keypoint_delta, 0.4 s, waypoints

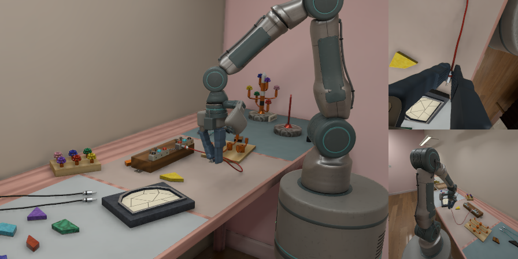R 88 511 1368, 6 99 -11, 79 -12 -60, 8. Base. Camera 604, 1 29 96, 100 -3 0

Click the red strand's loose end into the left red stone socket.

R513490517420483526402498522 B500500500
